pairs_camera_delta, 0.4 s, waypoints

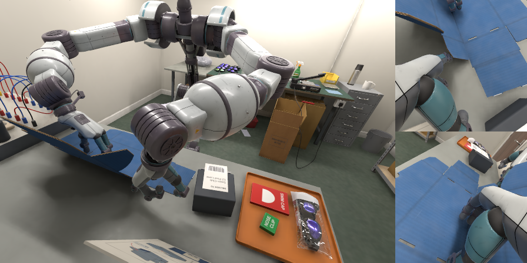R -387 81 687, -9 86 51, 92 27 -28, 80, tips 22 8 153, 30 108 155, 6 108 154. L -80 183 506, 40 78 49, 89 -21 -41, 70, tips 24 -26 133, 38 -177 119, 8 -55 93. Base. Camera 491, 9 -85 -51

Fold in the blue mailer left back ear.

R: position x=+5 y=+6 z=+7 grip=+1 thumb thumb_x=+0 thumb_y=+0 thumb_z=+0 index index_x=+0 index_y=+0 index_z=+0 middle middle_x=+0 middle_y=+0 middle_z=+0 | L: position x=+0 y=+1 z=+2 rotation rx=+0.0 ry=+0.1 rz=-0.2 grip=+1 thumb thumb_x=+0 thumb_y=+1 thumb_z=+0 index index_x=+0 index_y=+0 index_z=+0 middle middle_x=+0 middle_y=+0 middle_z=+0 | base forward=+0 left=+0 turn_left=+0.0
